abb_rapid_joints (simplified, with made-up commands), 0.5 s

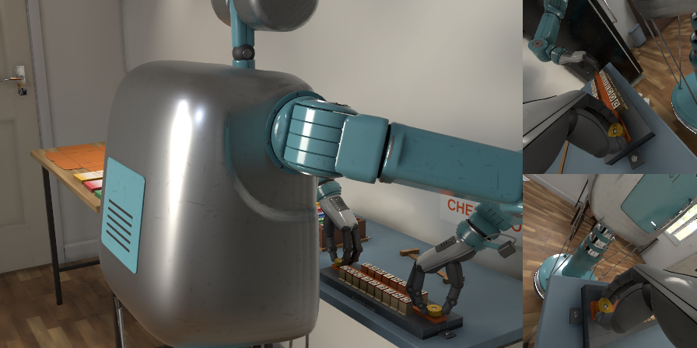R joints 85 37 -102 91 118 -70 -98, 397 -143 44, -2 1 -100, -77 64 3, 23, tips 16 27 124, 24 65 125, 7 66 125. L joints 74 57 -93 113 89 -40 -38, 399 149 45, 1 -3 -100, -9 100 -3, 22, tips 19 -28 125, 24 -67 126, 6 -64 125. Torso joints 256. Base. Camera -432 -982 589, 47 85 -24, 87 -49 -3
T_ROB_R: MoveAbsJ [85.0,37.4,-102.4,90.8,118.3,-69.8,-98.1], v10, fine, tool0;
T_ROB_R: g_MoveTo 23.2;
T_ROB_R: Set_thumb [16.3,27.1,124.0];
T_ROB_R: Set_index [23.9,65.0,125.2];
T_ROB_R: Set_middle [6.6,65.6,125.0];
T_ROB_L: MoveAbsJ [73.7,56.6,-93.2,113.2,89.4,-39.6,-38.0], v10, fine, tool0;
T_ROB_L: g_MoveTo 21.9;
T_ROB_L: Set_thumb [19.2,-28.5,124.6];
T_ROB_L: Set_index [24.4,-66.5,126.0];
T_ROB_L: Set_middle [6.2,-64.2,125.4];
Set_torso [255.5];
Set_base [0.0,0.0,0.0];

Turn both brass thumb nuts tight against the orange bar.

T_ROB_R: MoveAbsJ [90.5,53.2,-114.4,113.3,94.7,-29.0,-36.8], v200, fine, tool0;
T_ROB_R: g_MoveTo 7.9;
T_ROB_R: Set_thumb [16.6,36.9,122.0];
T_ROB_R: Set_index [22.9,59.0,123.5];
T_ROB_R: Set_middle [6.1,61.3,123.5];
T_ROB_L: MoveAbsJ [74.8,51.1,-91.4,104.6,105.2,-52.6,-65.6], v80, fine, tool0;
T_ROB_L: g_MoveTo 7.4;
T_ROB_L: Set_thumb [13.0,-37.4,121.5];
T_ROB_L: Set_index [23.3,-58.3,123.9];
T_ROB_L: Set_middle [6.6,-59.8,123.9];
Set_torso [254.3];
Set_base [0.1,0.3,0.0];
